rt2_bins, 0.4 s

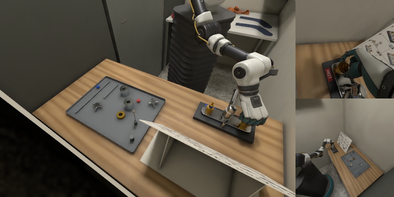R 674 -222 79, 2 12 -99, 99 -16 0, 13, tips -2 26 125, 32 64 125, 6 45 69, -10 42 61, -22 41 56. Base. Camera 805 -705 589, -61 20 -76, 36 93 -4

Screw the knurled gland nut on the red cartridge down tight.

0 128 128 128 128 128 128 241 135 127 127 123 130 128 128 128 128 128 128 128 128 128 128 128 128 128
